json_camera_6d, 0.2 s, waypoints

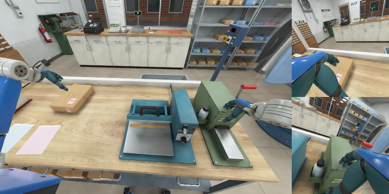R 412 83 537, -22 55 80, 52 -63 58, 79, tips 15 0 124, 21 93 125, 5 93 124. L -454 -73 575, 34 44 83, 66 51 -55, 96, tips 15 18 120, 21 -111 121, 4 -112 123. Base. Head 3 42. Camera 646, 0 -74 -67
{"right": {"position": [0.412, 0.083, 0.537], "rotation": [-0.827, -0.544, 0.143, 0.516, -0.633, 0.576], "gripper": 0.079, "thumb": [0.015, 0.000, 0.124], "index": [0.021, 0.093, 0.125], "middle": [0.005, 0.093, 0.124]}, "left": {"position": [-0.454, -0.073, 0.575], "rotation": [0.666, -0.737, 0.118, 0.662, 0.511, -0.548], "gripper": 0.096, "thumb": [0.015, 0.018, 0.120], "index": [0.021, -0.111, 0.121], "middle": [0.004, -0.112, 0.123]}, "base": [0.000, 0.000, 0.000], "head": [0.052, 0.732]}

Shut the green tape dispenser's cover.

{"right": {"position": [0.412, 0.084, 0.536], "rotation": [-0.825, -0.547, 0.145, 0.516, -0.623, 0.587], "gripper": 0.079, "thumb": [0.015, 0.000, 0.124], "index": [0.021, 0.094, 0.125], "middle": [0.004, 0.094, 0.125]}, "left": {"position": [-0.453, -0.074, 0.576], "rotation": [0.667, -0.736, 0.119, 0.662, 0.511, -0.548], "gripper": 0.096, "thumb": [0.015, 0.019, 0.120], "index": [0.021, -0.111, 0.121], "middle": [0.004, -0.112, 0.122]}, "base": [0.000, 0.000, 0.000], "head": [0.052, 0.732]}
